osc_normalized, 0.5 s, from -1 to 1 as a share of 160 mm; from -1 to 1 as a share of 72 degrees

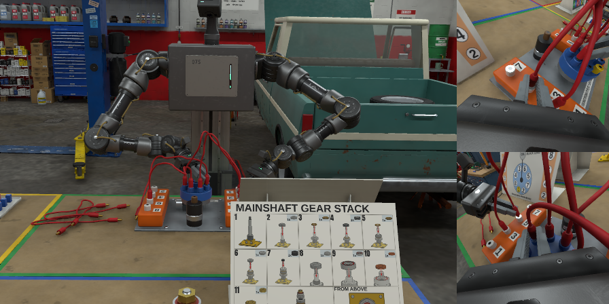R 397 -25 141, 65 62 -44, 69 -72 0, 15. L 452 114 107, 42 -74 -52, -87 -50 1, 15. Base. Camera 2073 -21 697, -96 5 -26, 4 100 2

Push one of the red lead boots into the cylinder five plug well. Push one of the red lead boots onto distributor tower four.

[0.001, -0.009, -0.049, 0.000, 0.006, -0.003, 0.99, -0.001, -0.003, -0.053, 0.005, 0.006, 0.001, 1.00, 0.000, 0.000, 0.000]
